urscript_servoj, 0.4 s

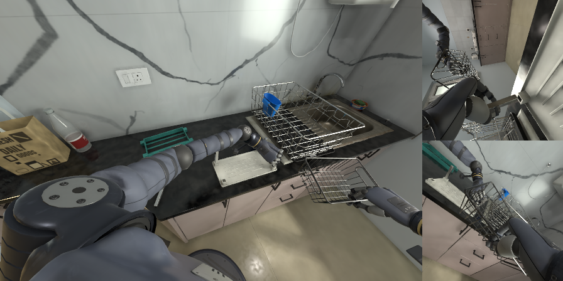R joints 23 72 -33 113 83 -36 -20, 512 -276 361, 25 14 -96, 67 69 28, 0, tips 14 51 122, 21 47 124, 4 52 126, -12 47 120, -27 52 109. L joints 51 15 -53 56 106 -57 -142, 648 -26 287, 61 -55 -57, 66 75 -2, 2, tips 17 -34 124, 16 -58 125, 7 -45 62, -10 -43 56, -22 -42 51. Torso joints 768. Base. Head 30 46. Camera 120 41 846, 60 35 -72, 51 -86 0
servoj([0.4068, 1.2509, -0.5847, 1.9759, 1.4455, -0.6305, -0.3567]) # right
rq_move(255) # right
set_thumb([0.014, 0.051, 0.122]) # right
set_index([0.021, 0.047, 0.124]) # right
set_middle([0.004, 0.052, 0.126]) # right
set_ring([-0.012, 0.047, 0.120]) # right
set_little([-0.027, 0.052, 0.109]) # right
servoj([0.8929, 0.2625, -0.9265, 0.9820, 1.8556, -0.9905, -2.4758]) # left
rq_move(249) # left
set_thumb([0.017, -0.034, 0.124]) # left
set_index([0.016, -0.058, 0.125]) # left
set_middle([0.007, -0.045, 0.062]) # left
set_ring([-0.010, -0.043, 0.056]) # left
set_little([-0.022, -0.042, 0.051]) # left
set_torso([0.768])
set_base([0.000, 0.000, 0.0000])
set_head([0.5315, 0.7996])

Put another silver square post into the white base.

servoj([0.4036, 1.2534, -0.5831, 1.9777, 1.4479, -0.6245, -0.3582]) # right
set_thumb([0.016, 0.061, 0.118]) # right
set_index([0.021, 0.043, 0.123]) # right
set_middle([0.004, 0.048, 0.123]) # right
set_ring([-0.012, 0.045, 0.120]) # right
set_little([-0.027, 0.051, 0.109]) # right
servoj([0.8935, 0.2668, -0.9306, 0.9893, 1.8397, -0.9789, -2.4867]) # left
rq_move(255) # left
set_thumb([0.017, -0.050, 0.119]) # left
set_index([0.019, -0.041, 0.119]) # left
set_little([-0.021, -0.042, 0.051]) # left
set_base([0.000, 0.000, -0.0004])
set_head([0.5292, 0.7990])
